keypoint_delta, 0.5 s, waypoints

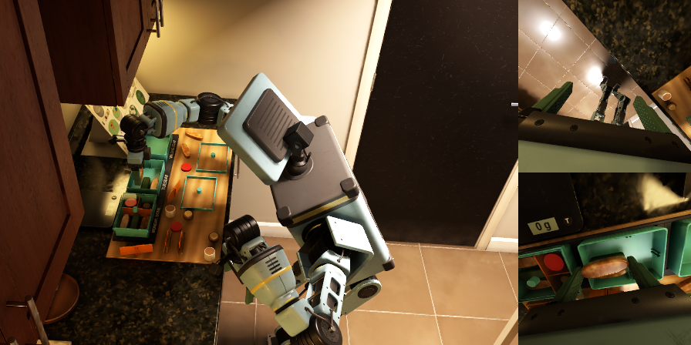R -346 1356 1451, 1 100 -1, 1 1 100, 79. L 17 1238 906, 0 100 0, -50 0 86, 110. Base. Camera 1446, 4 67 74, 100 -6 0

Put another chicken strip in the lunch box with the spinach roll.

R481510517496501508501499499 L500500500 B500500500
